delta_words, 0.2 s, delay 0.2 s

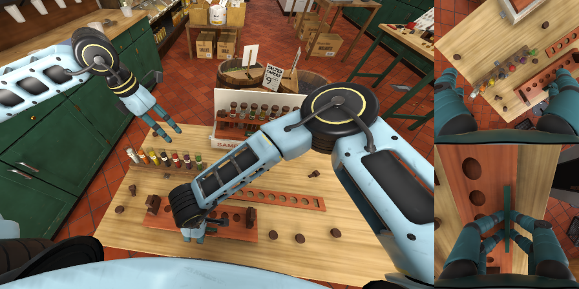R -60 547 90, 0 100 -2, -12 -2 -99, 1, tips 19 -8 130, 19 9 131, -19 9 130, -19 -8 131. L -179 337 339, 22 97 12, 72 -8 -69, 112, tips 19 82 121, 19 -82 121, -19 -82 121, -19 81 121. Base. Head 7 52. Camera 589, 0 79 61, 100 0 0

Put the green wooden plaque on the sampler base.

R right 1 down 2 open 2t500498500i500502500m500502500r500498500 L right 0 tipaway 0t499500500i500500500m500500500r500501499 B500500500
